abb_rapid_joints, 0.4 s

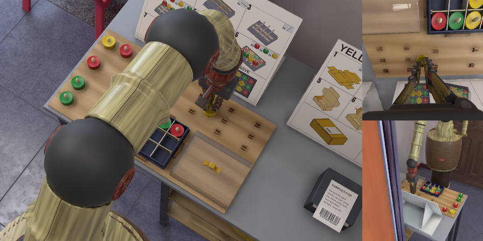R joints 21 40 47 68 0 25 -1, 584 -207 49, 0 0 -100, 34 94 0, 9. Torso joints 409. Camera 2 -177 1347, 37 3 -93, 20 -98 5
MoveAbsJ [20.6,39.7,46.6,68.2,0.1,24.9,-0.7], vmax, fine, tool0;
g_MoveTo 8.7;
Set_torso [409.4];

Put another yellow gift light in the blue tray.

MoveAbsJ [18.3,30.1,48.9,76.6,0.0,23.8,1.6], vmax, fine, tool0;
g_MoveTo 6.1;
